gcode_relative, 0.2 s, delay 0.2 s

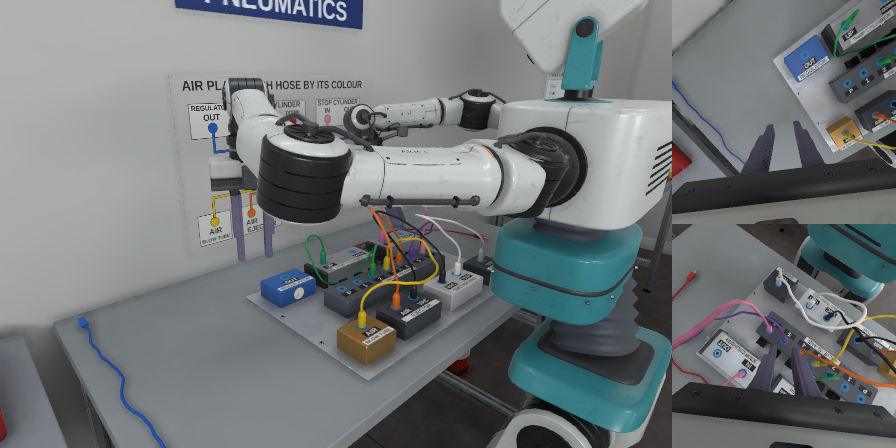R 414 12 135, -37 -19 -91, -47 88 1, 27. L 419 421 171, 0 0 -100, -46 -89 0, 36. Base. Camera -167 799 462, 67 -66 -33, -70 -71 1

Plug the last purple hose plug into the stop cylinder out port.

T1 G91 G1 X4.3 Y-6.3 Z39.8 A3.0 B-6.4 C-3.6 S35.6
